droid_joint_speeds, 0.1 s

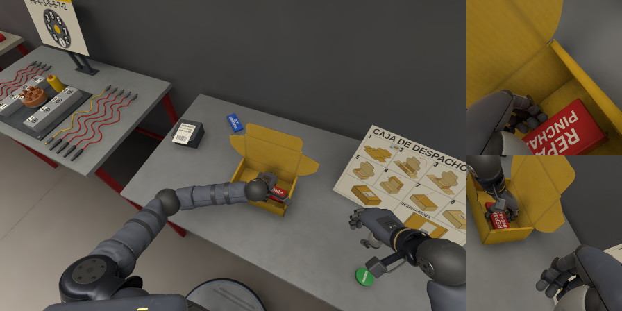R joints 53 68 -26 116 90 -84 1, 470 -291 1053, 0 0 -100, 76 64 0, 27, tips 15 25 124, 21 68 126, 4 67 125, -13 68 121, -28 70 109. L joints 54 14 -67 88 21 -83 63, 592 1 819, 0 0 -100, -100 0 0, 69, tips 15 -5 124, 21 -89 125, 4 -89 125, -13 -89 121, -27 -90 109. Torso joints 654. Base. Camera 196 -112 1702, 46 31 -83, 45 -89 -8

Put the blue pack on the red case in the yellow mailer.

[0.00, 0.00, 0.00, 0.00, 0.00, 0.00, 0.00, 0.72, 0.000, 0.000, 0.000, 0.000, 0.000, 0.000, 0.000, 0.000, 0.000, 0.000, 0.000, 0.000, 0.000, 0.000, 0.000, 0.00, 0.00, 0.00, 0.00, 0.00, 0.00, 0.00, 0.28, 0.000, 0.000, 0.000, 0.000, 0.000, 0.000, 0.000, 0.000, 0.000, 0.000, 0.000, 0.000, 0.000, 0.000, 0.000, 0.000, 0.000, 0.000, 0.00]
